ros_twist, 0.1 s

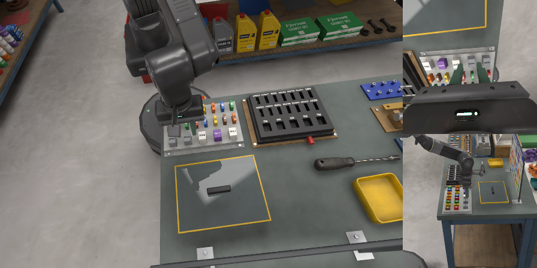R 605 62 89, 0 0 -100, -11 -99 0, 32. Base. Camera 926 81 588, -52 3 -86, 21 97 -9

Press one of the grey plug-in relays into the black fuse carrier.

twist: {linear: {x: 0.000, y: 0.000, z: 0.000}, angular: {x: 0.00, y: 0.00, z: 0.00}}
gripper: {position: 0.032}
cmd_vel: {linear: {x: 0.000, y: 0.000}, angular: {z: 0.00}}
